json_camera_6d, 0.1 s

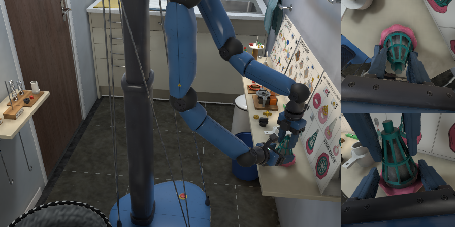R 451 158 1357, 78 0 62, 55 45 -70, 80. L 463 116 1336, -1 85 53, 56 45 -70, 43. Base. Camera 1689, 2 -85 -53
{"right": {"position": [0.451, 0.158, 1.357], "rotation": [0.277, -0.893, -0.355, 0.555, 0.451, -0.700], "gripper": 0.080}, "left": {"position": [0.463, 0.116, 1.336], "rotation": [0.827, -0.289, 0.483, 0.562, 0.445, -0.697], "gripper": 0.043}, "base": [0.000, 0.000, 0.000]}

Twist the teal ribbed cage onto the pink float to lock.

{"right": {"position": [0.449, 0.166, 1.363], "rotation": [0.301, -0.893, -0.336, 0.557, 0.450, -0.698], "gripper": 0.080}, "left": {"position": [0.464, 0.120, 1.340], "rotation": [0.971, -0.118, 0.210, 0.240, 0.521, -0.819], "gripper": 0.033}, "base": [0.000, 0.000, 0.001]}
